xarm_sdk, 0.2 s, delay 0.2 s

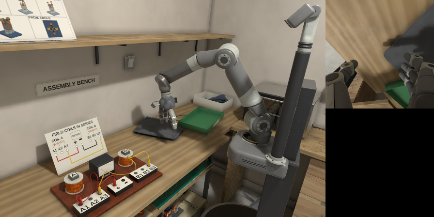R 550 56 139, -20 -6 -98, 75 -66 -11, 122, tips 0 -74 176, 30 72 178, 0 72 178, -30 72 178. Base. Camera -45 1245 743, 45 -82 -36, -87 -50 5
arm.set_servo_cartesian([549.7, 55.8, 138.8, -173.5, 9.8, 49.8])
arm.set_gripper_position(683)
arm.move_thumb(0.0, -73.6, 176.1)
arm.move_index(30.3, 72.0, 178.2)
arm.move_middle(0.0, 72.1, 178.1)
arm.move_ring(-30.3, 71.7, 177.8)
base.move(0.0, 0.0, 0.0)

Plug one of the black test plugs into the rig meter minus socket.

arm.set_servo_cartesian([616.0, -30.8, 139.8, -171.1, 4.8, 31.8])
arm.move_thumb(0.0, -74.4, 175.9)
arm.move_index(30.3, 72.1, 178.2)
arm.move_middle(0.0, 71.8, 178.2)
arm.move_ring(-30.3, 71.9, 177.9)
base.move(0.1, 0.0, 0.0)
